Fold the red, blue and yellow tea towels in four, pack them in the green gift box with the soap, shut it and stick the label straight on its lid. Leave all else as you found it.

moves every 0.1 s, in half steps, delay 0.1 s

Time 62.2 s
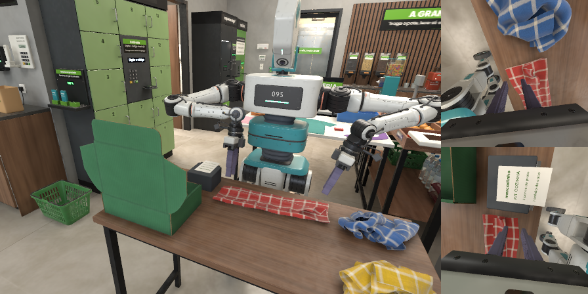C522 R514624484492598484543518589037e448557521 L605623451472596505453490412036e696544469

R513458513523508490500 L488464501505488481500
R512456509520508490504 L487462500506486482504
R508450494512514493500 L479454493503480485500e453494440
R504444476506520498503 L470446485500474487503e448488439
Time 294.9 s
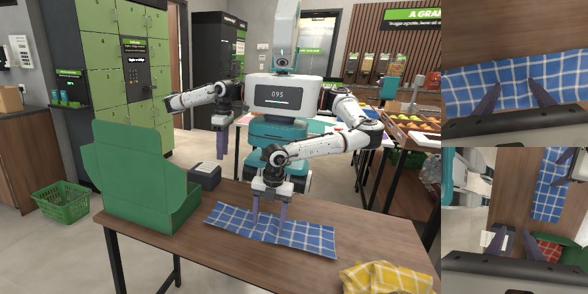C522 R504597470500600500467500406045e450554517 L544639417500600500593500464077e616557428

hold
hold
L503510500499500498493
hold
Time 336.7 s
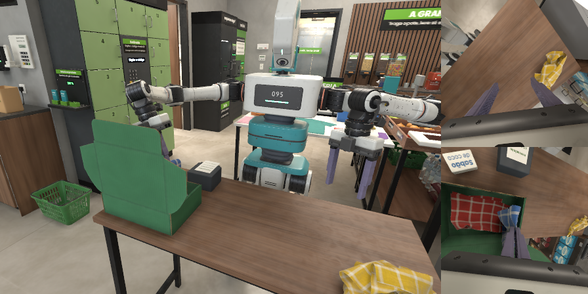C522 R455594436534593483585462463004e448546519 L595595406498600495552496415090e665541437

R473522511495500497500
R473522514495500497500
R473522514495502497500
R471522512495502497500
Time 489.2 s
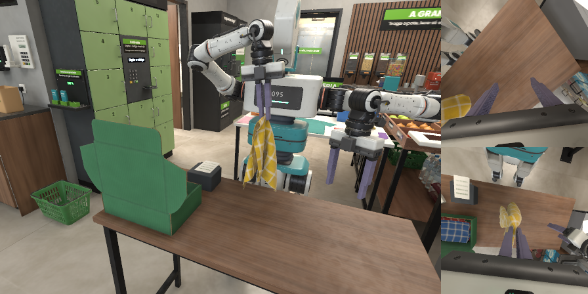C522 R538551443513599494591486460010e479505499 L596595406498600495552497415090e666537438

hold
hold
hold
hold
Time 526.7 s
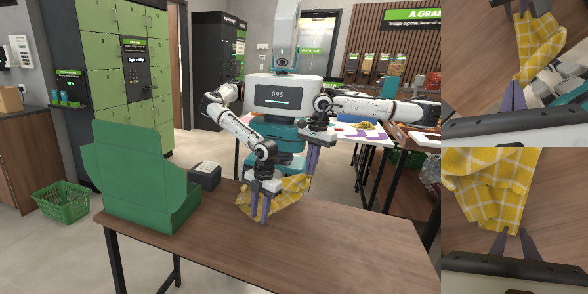C522 R537640427499600500569501427035e493547481 L587605452500600500440500580002e660541434

R502506499499500498494
hold
R503506498499500498494
hold
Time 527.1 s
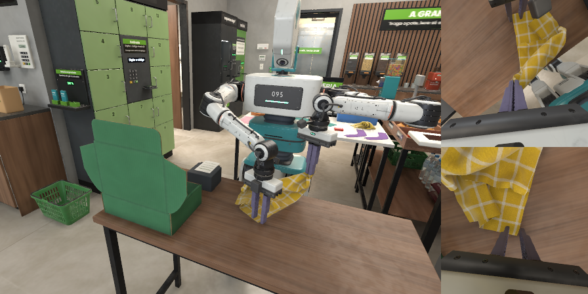C522 R537640426499600500569500427023e493547481 L587605452500600500440500580002e660541434

R503506498499500498494
R503508498
R503508498500500500493
R504508499
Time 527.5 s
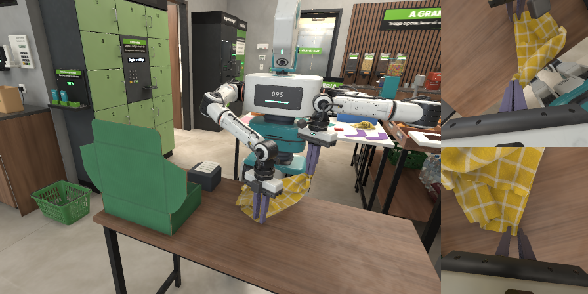C522 R538640426499600500569500427012e493547481 L587605452500600500440500580002e660541434

R506508498500500500496
hold
R503508498499500498495
R503508498
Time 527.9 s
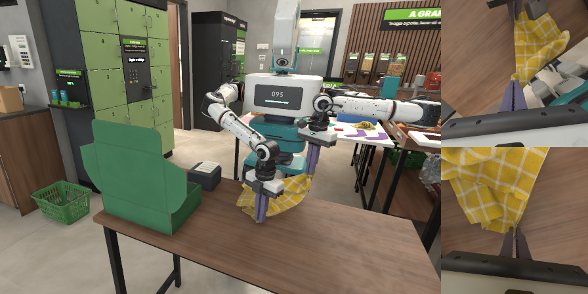C522 R539639425499600499569500427000e494547480 L587605452500600500440500580002e660541434

R503508498
R505508496
hold
hold
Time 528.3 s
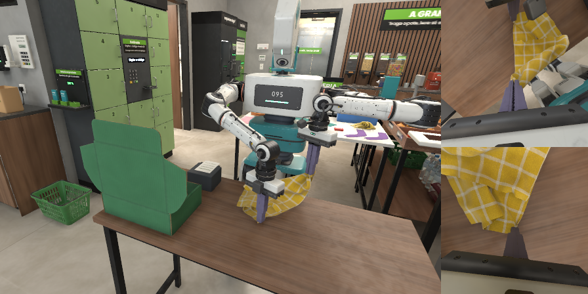C522 R539639425500600499569500427000e494548480 L587605452500600500440500580002e660541434

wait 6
R500488500
R503474500502500499500
R503464500
R501464502
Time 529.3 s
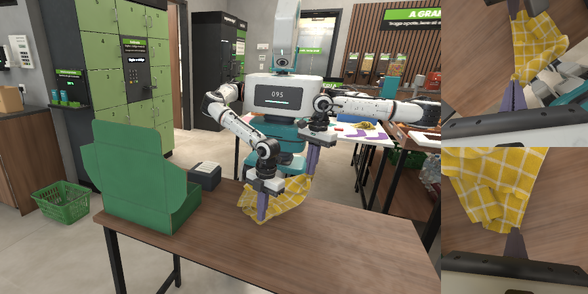C522 R539637425500600500569500427000e494546480 L587605452500600500440500580002e660541434

R500478500
hold
L500500500
R499498498500502500525
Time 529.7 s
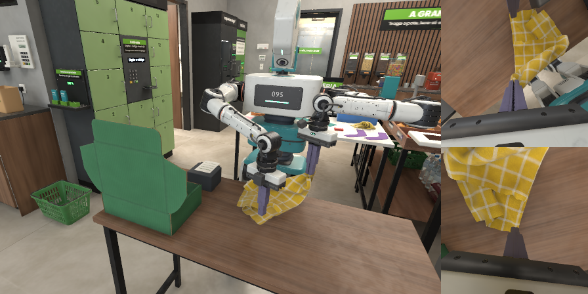C522 R539632425500600500569500427000e493544481 L587605452500600500440500580002e660541434

R493490495500508500500
R488486491500514500540
R487490493500516500540
R491494495500514500521
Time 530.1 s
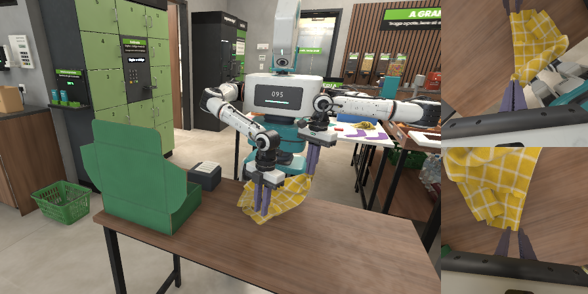C522 R537630424500600500562500422040e492543481 L587605452500600500440500580002e660541434

hold
hold
R500512500
R503522500
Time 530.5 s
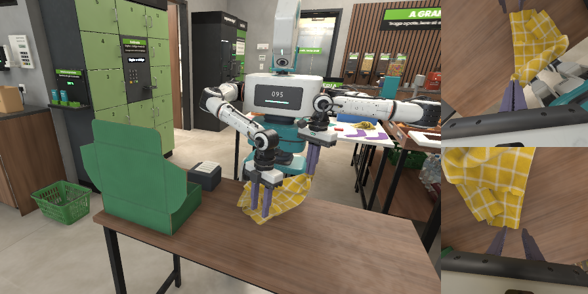C522 R537630423500600500560500420042e492543481 L587605452500600500440500580002e660541434

R503526500
R502526499
R502526499
R503522500500498500500
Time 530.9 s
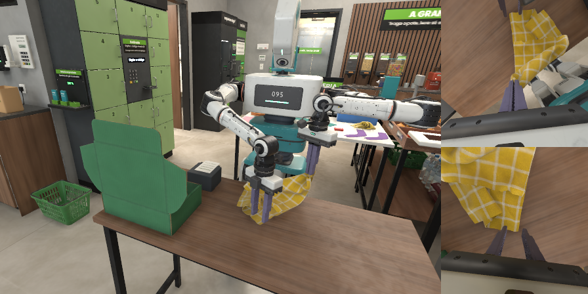C522 R537635423500600500560500420042e493546481 L587605452500600500440500580002e660541434

R503514500
hold
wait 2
R500500500
R500504500
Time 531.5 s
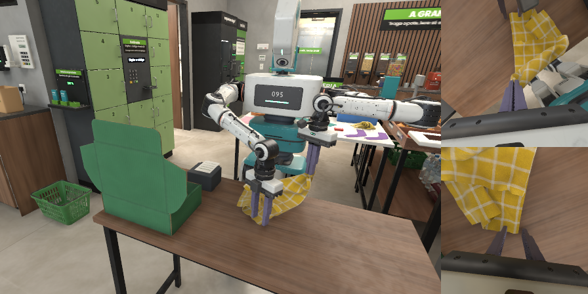C522 R538638423500600500560500420042e494548480 L587605452500600500440500580002e660541434

R500506500
R500506500
R500506500
R500506500
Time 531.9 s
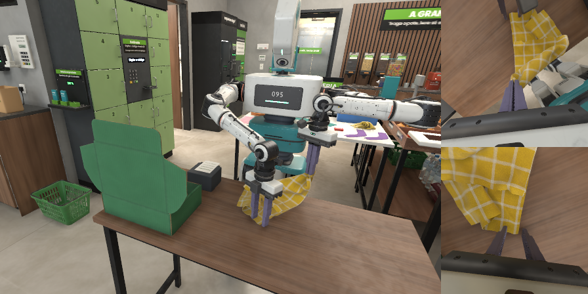C522 R538639423500600500560500420042e494549480 L587605452500600500440500580002e660541434

R500504500
R500504500
R500506500
hold
R500506500500500500494
hold
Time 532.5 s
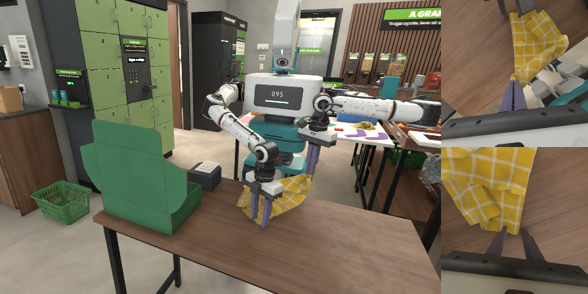C522 R538640423500600500560500420042e495549480 L587605452500600500440500580002e660541434

hold
hold
R502504499499500498494
hold
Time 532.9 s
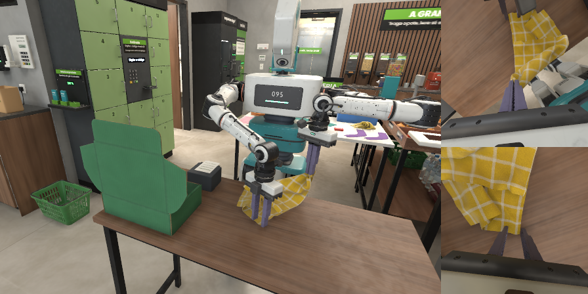C522 R538640423500600500560501420030e495549480 L587605452500600500440500580002e660541434

hold
hold
R502506499500500500494
hold
hold
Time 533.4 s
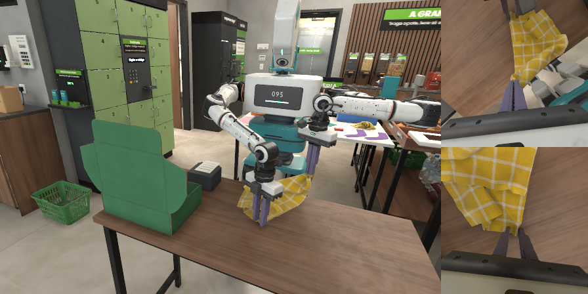C522 R538640423500600500560500420024e495549480 L587605452500600500440500580002e660541434

hold
R502506499499500498494
hold
R502504499500500500497
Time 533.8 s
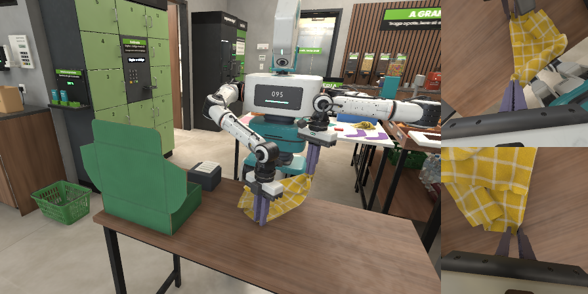C522 R538640423500600500560500420019e495549480 L587605452500600500440500580002e660541434

hold
R502506499500500500496
R502506499
hold
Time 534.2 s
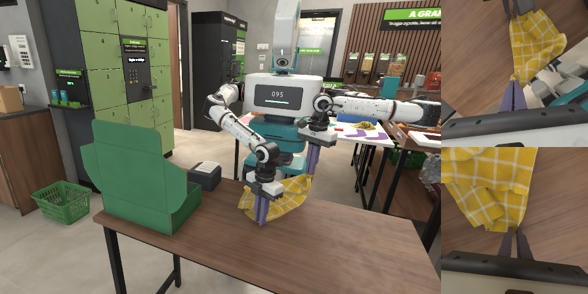C522 R538640423499600501560501420012e496550480 L587605452500600500440500580002e660541434

hold
R502506499499500498496
hold
R502506499
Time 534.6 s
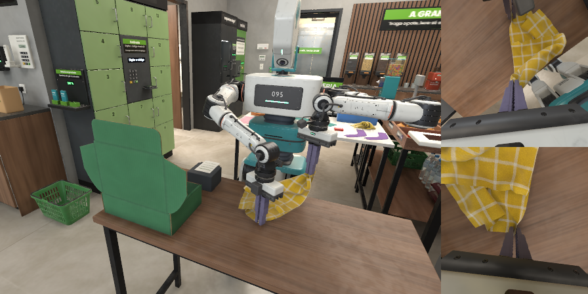C522 R538640423500600500561500420007e496550480 L587605452500600500440500580002e660541434

hold
R502506499500500500495
R502506499
hold
hold
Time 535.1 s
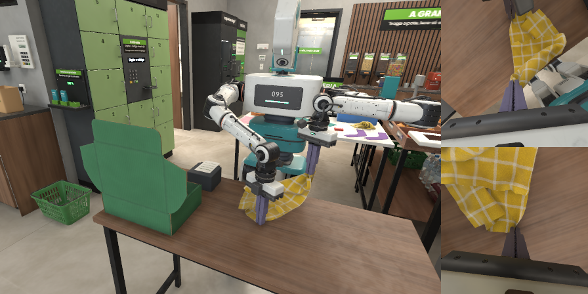C522 R538640422500600500561500420002e496550480 L587605452500600500440500580002e660541434

R502506499
hold
R502508499
hold
hold
R502506499
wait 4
R500488503499502498500 L502490496
R497472505499504498500 L504480492500502500500
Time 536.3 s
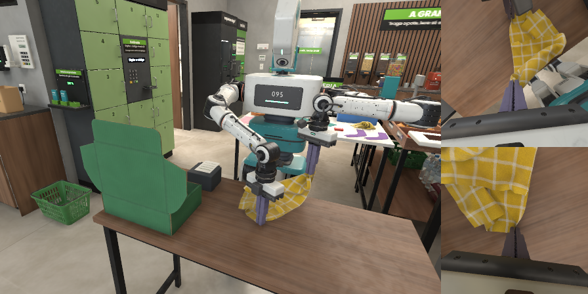C522 R538639422500600500560500420002e495549480 L587605452500600500440500580002e661541434

R494462505500506500500 L504478492
R494458505 L504478492500502500500
R497458505500504500500 L504478492
R495458507500506500500 L507476492500502497500
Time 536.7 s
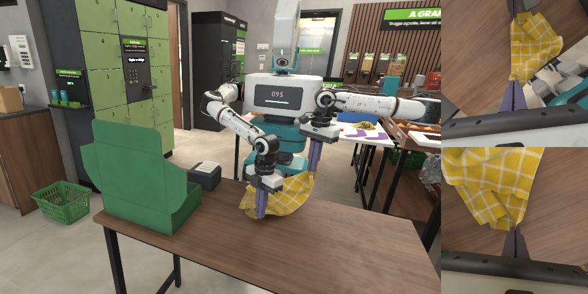C522 R537631423500600500558500418002e492544481 L588600450499600500441500581002e662539435

R489454519500514500500 L510470487499504498500
R485448527500522500500e467456516 L512462483500504500500
R482444532502524499500 L514460482
R482444532502526499500 L514460482500502500500
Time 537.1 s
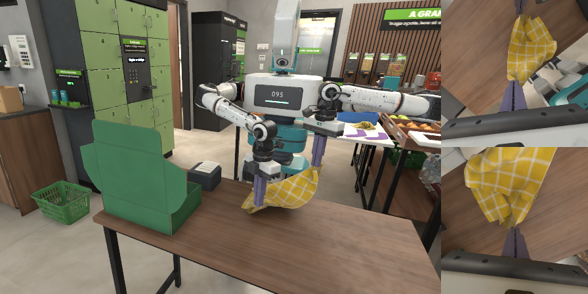C522 R535620428500600499547499412002e485536484 L591592447500600500443500582002e664536437

R482446532502526499500 L514460482
R482446532503524500500 L514460482499504498500
R482444532501524502500 L514460482
R482444532500526500500 L514460482500502500500
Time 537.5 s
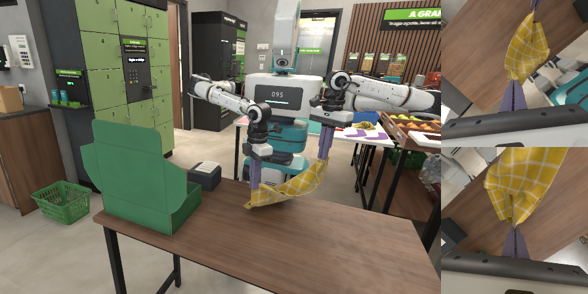C522 R531609434500600499532499405002e479530488 L593584444500600500444500583002e666534438

R480444533502526499500e475460527 L515462483500502500500e509484508
R482446532502524499500 L514462482500504500500e509482508
R485448532501524502500 L512466483
R487450533501522502500 L509472485500502500500
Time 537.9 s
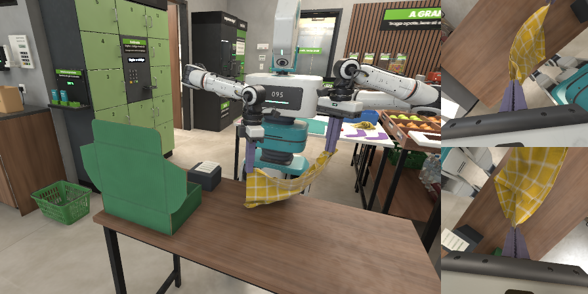C522 R527597441501600499513499401002e473521494 L596576440500600500446500584002e668531440

R489452534502520499500 L509476485499504498500
R487452535502520499500 L509476485
R487452535500520500500 L510476487
R489452534501520502500 L509476488500502500500
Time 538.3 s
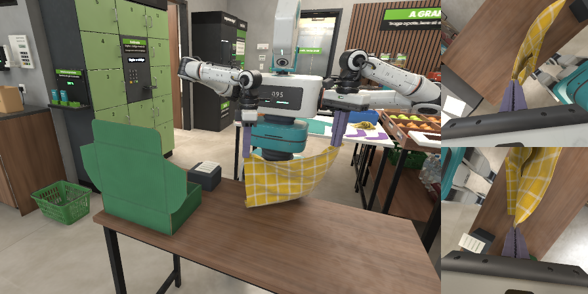C522 R524586449501600499496499400002e469515500 L598570436500600500448500585002e668530440

R490450536503522500500 L507476487500504500500
R487450535502522499500 L509476485500504500500
R486452534500520500500 L509476485e502484506
R489454534501520502500 L509476488499502498500e503478508
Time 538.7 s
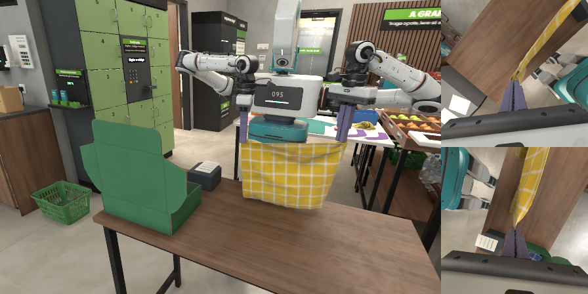C522 R522574457501600499480499402002e465509507 L600564433500600500450500587002e668529440

R492462529501516502500 L507482489e504486505
R490470523500510500500 L507490492500502500500e502494503
R489474519502506499500 L507494492
R489474521502506499500 L507494492500502500500
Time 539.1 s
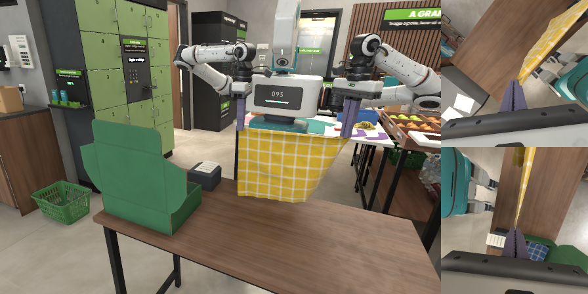C522 R520566463500600499468499405002e463505513 L602560431500600500451500587002e669525442

R489474521501508502500 L508492494
R488478520502508503500 L509494493500502497500
R488486514 L511496494
hold
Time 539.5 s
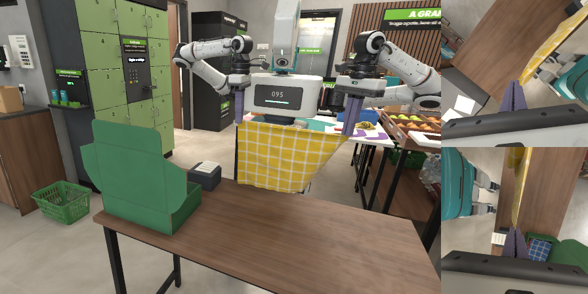C522 R518560467502600499463500407002e462503518 L602559430498600501453498588002e669525442

hold
hold
hold
hold
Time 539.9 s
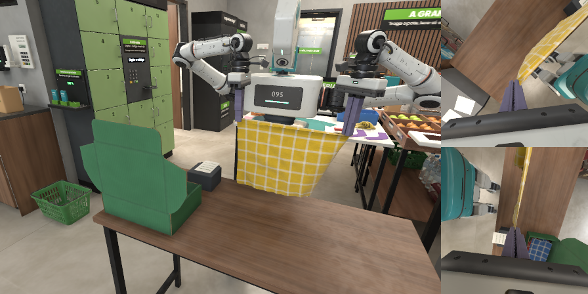C522 R518559467502600499463500407002e462503518 L602558430498600501453498588002e669525442

R490502503501500504500
Re502492506
R490502503
hold
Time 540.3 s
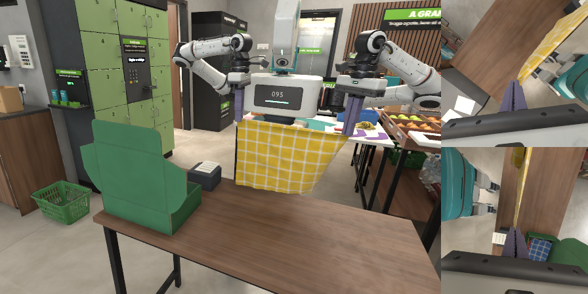C522 R518559467502600498463499407002e462502519 L602558430498600501453498588002e669525442

hold
hold
hold
hold
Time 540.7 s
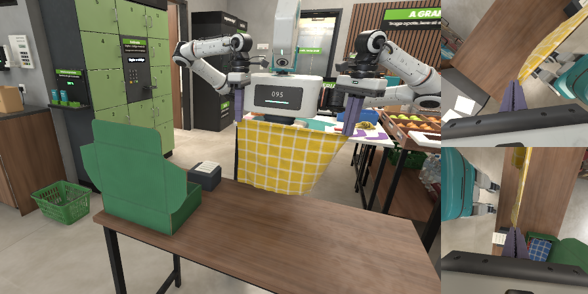C522 R518559467502600498463499407002e462502519 L602558430498600501453498588002e669525442

hold
hold
hold
hold
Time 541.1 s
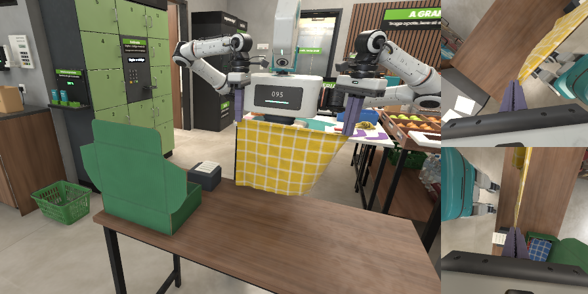C522 R518559467502600498463499407002e462502519 L602558430498600501453498588002e669525442

hold
hold
hold
hold
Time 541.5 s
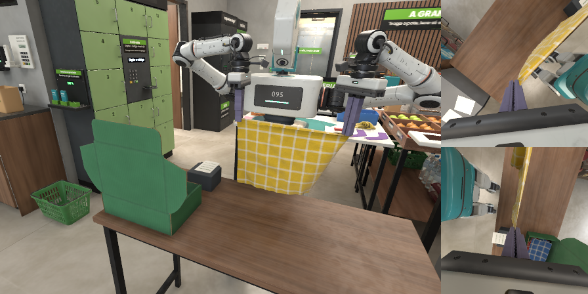C522 R518559467502600498463499407002e462502519 L602558430498600501453498588002e669525442

hold
hold
hold
hold
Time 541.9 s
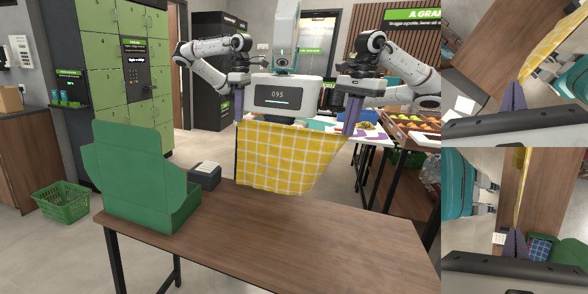C522 R518559467502600498463499407002e462502519 L602558430498600501453498588002e669525442

hold
hold
hold
hold
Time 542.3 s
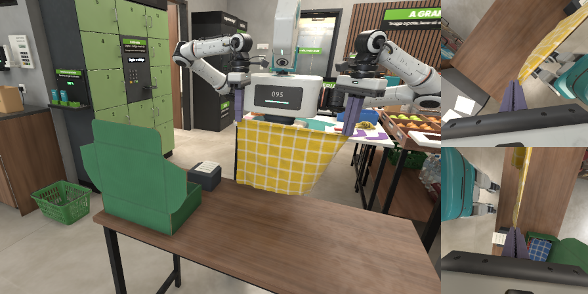C522 R518559467502600498463499407002e462502519 L602558430498600501453498588002e669525442

hold
hold
hold
hold
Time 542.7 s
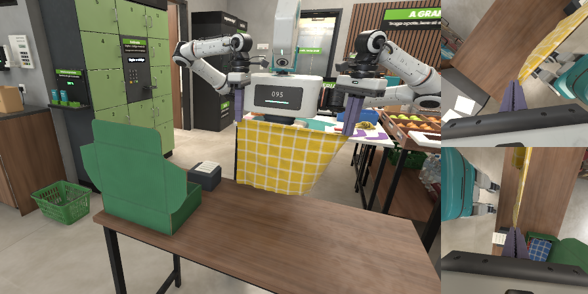C522 R518559467502600498463499407002e462502519 L602558430498600501453498588002e669525442

hold
hold
L509502495
R488502501 L504502499497498492500
R486500501505500506500 L498502501
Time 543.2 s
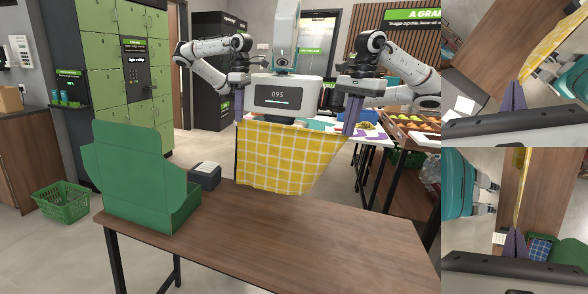C522 R518559467502600499463499407002e462502518 L602559430499600501452499588002e668525441

R486500501 L495502504497500492500e490486497
R488500501502500506500 L494504505497500492500e490486497
Le494490499
hold
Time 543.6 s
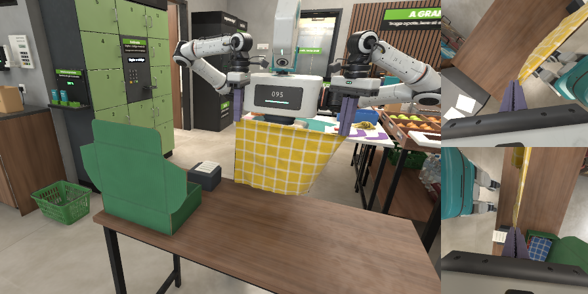C522 R517559467500600500463500407002e463502518 L600559431501600499452501588002e667523441

hold
hold
hold
hold
hold
